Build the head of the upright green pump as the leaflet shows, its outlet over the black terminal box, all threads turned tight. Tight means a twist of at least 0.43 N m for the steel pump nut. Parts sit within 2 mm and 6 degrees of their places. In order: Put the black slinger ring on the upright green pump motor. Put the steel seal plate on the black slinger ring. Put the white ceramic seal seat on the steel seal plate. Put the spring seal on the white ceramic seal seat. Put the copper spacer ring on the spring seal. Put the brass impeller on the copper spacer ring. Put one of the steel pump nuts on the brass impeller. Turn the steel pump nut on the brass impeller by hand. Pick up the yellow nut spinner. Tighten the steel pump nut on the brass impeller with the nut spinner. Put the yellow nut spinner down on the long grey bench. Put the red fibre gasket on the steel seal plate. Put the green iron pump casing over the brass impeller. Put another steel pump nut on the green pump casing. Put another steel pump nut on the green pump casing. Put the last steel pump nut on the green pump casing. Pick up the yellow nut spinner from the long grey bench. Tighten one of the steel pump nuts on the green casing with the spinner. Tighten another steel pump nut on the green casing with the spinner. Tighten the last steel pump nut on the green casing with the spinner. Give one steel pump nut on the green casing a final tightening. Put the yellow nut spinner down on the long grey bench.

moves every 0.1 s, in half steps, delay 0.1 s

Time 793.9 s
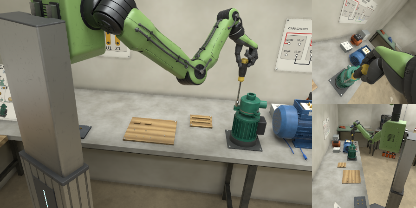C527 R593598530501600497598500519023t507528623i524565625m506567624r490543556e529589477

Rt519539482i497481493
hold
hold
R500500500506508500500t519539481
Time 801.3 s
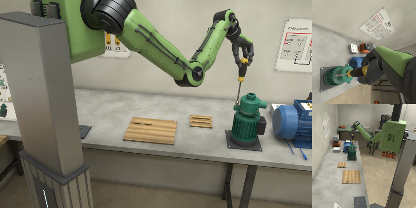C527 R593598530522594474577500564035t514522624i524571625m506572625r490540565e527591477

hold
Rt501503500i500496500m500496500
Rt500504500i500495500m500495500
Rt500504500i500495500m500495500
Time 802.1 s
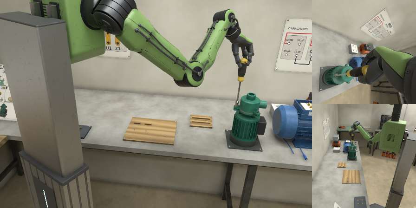C527 R592598530522594473577500564030t515522624i523569626m506565626r490540566e527591477

Rt503533489i498484495m500488494r500500497
Rt504536486i498481494m499484494
R500500500504506501500m499484493r500500497
R501500498507514505500t504535486i497480493m499484493r500500497
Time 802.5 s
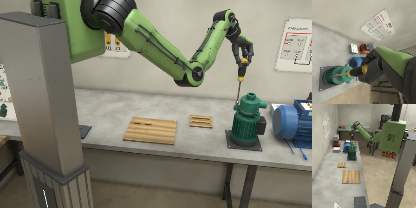C527 R593598530522594474577500564025t515526624i524568626m506565625r490541563e527591477

R503500497512522509500t504536485i497479493m500484493
R503502499514526509500m500483493r500500497
R503502499515526510500t505537484i497478492
R503502499516528508500t506539482i496478492m499482492r500501497
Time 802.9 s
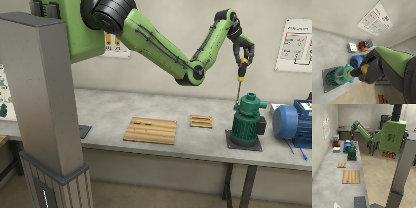C527 R593598530514597478585500553024t514526624i525567626m507564625r490541560e528590478

R503502499516528508500t507540482
R501502498516528508500r500501498
R501502498517528506500t510540482r500501498
R501502498518528505500
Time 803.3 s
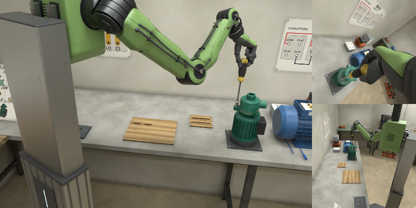C527 R593598529505599487594500535024t510526624i525565625m507565624r490542557e529589478

R501502498514524503500
R500502500511518504500t515540481m498481492r499501500
hold
Rt518540481m497480492
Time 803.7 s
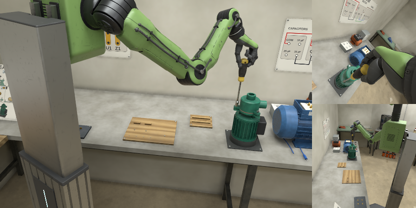C527 R593598529501600497598500519023t507527623i525564625m508565624r490543556e529589477

R499502502502502501500
hold
Rt519540481
R500500500502504501500
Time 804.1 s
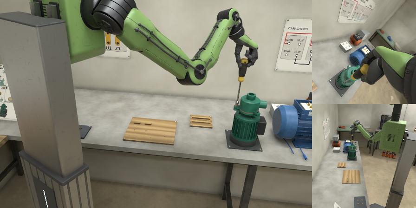C527 R593598529501600498598500518023t507527623i525565625m506565624r489543556e529589477

R500500500506510502500t520541481i495479492
R501502498510516502500
R501502498513520501500
R500502496513520501500t521541480
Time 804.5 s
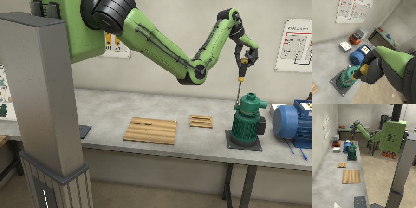C527 R593598529500600501599500513024t508527623i524565626m506565624r489543556e529589476

R501502498510516502500
hold
R500502500502504501500
hold
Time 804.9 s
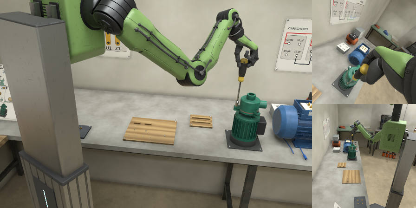C527 R593598529500600507600500504024t508527623i523566626m506565624r489543556e529589476

R501502498
R503502499500502500500t512522493i499488496m500490497
R502502501497498501500t499500500i500499500m500499500
R501500503494490500500t499499500i500501500m500501500
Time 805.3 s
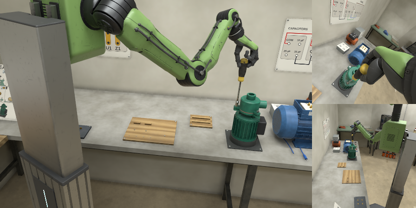C527 R593598529500600507600500505024t509527624i523566626m506565624r489543556e529589475

R499500504485480499500t500498500i499503500m500503500
R498500506476462495500t501498500i499504500m500504500
R497500507465444491500t502495500i500505500m500506501r500499502
R497498507466442489500t504497501i500503500r501498506
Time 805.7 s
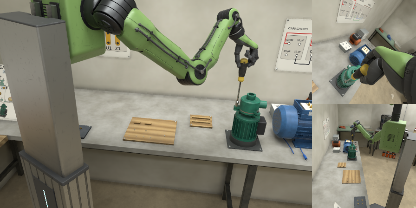C527 R593598529501600496598500520030t508523624i523569626m506568624r489543556e529589477

R496498505476460491500t505499501m500501501r501497507
R496500505482468491500t504501500r500498506
R495502502480462486500t503502500i501499499r500499504
R495502502482466487500r500500503
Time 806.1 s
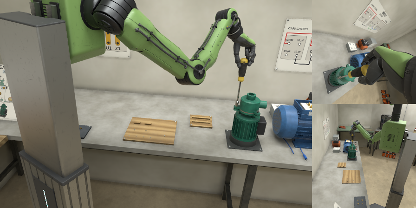C527 R593598530512597479586500551036t513521624i523572626m506572625r490540563e528589478

R497500501490482492500
hold
R499500502
hold
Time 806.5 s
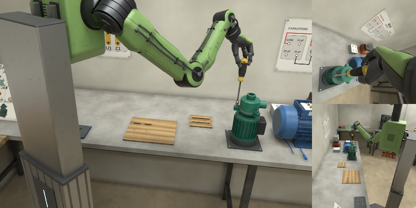C527 R593598530522594474577500564034t515522624i524571625m506571625r490540566e527591477

hold
Rt500502500m500498500
Rt500505500i500496500m500495500
Rm500495500
Rt501500500m500498500
R500500500i500496501m500500499
Rt501511497i499497499m500494498
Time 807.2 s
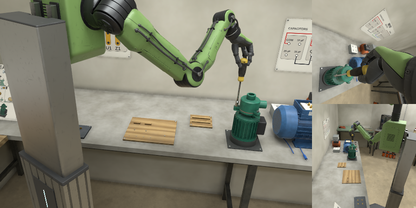C527 R592598530522594474577500564030t515523625i524568625m506568626r490540566e527591477

Rt502528491i498490497m500487495r500500497
Rt503532489i498488496m500485495
Ri498487496m500485494r500500497
R500500500501504503500t504531488i498485495m499484493r500500497
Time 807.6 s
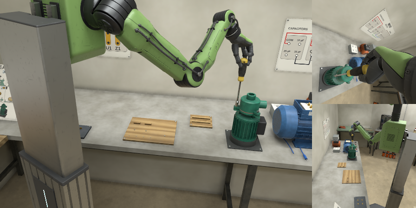C527 R593598530522594474577500564025t515527624i524567625m506567625r490540563e527591477

R501500498504510506500t504535486i497483494m499482492
R503500499510518508500t505538483i497481493m499480491r500500497
R503500497514526509500t506539482i497481493r500501497
R503500497516528508500
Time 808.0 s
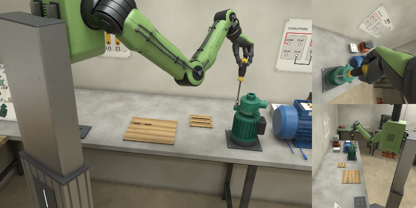C527 R593598530516596477582500557024t512528624i524566625m505566625r490540560e528590478

R502500494516528508500t509539483r500501498
R502500494516528508500
R502500494516530508500t513538483r500501498
R502500494516530508500
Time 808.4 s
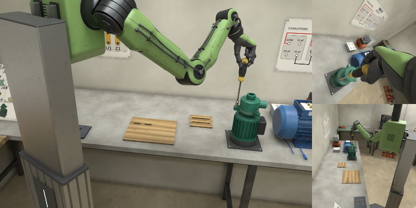C527 R593598530507599486592499539023t507528623i524565624m505566624r490541557e529589478

R502500494517530506500t516539482r500501499
R501500496516526504500
R501500496512522502500
R501500496507514503500t520539482r500501500
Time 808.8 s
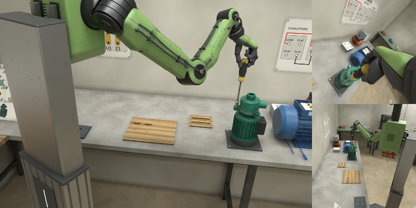C527 R593598530501600496598499522022t505528623i524564624m505567624r490543556e529589477

hold
Rt522540482
hold
Rt523540481
hold
Rt524540480i496483493
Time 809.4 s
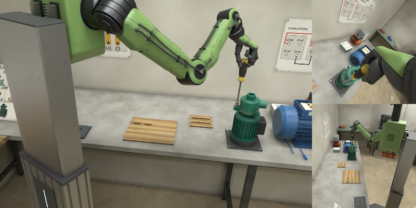C527 R593598530501600498598500518022t505528623i525564624m505566624r490543556e529589477

R500500496
hold
hold
R501500496506512500500
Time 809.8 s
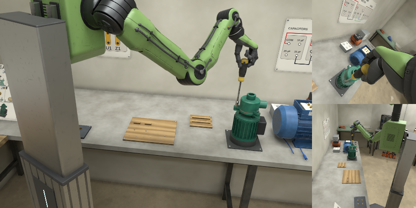C527 R593598530501600498598500518022t506528623i525564624m505567624r490543556e529589477

R502500494512520502500i496481492
R502500494514522503500
R502500494512522502500
R502500494508516501500
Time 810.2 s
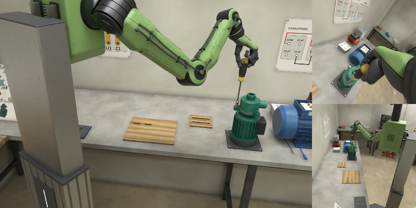C527 R593598530500600504600500508022t506528623i525564624m505567624r490543556e529589476

hold
hold
hold
hold
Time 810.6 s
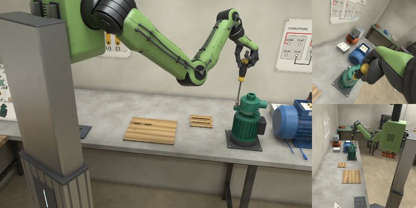C527 R593598529500600506600500505022t506529623i525565625m505567624r490543556e529589476

Ri496479491
hold
hold
hold
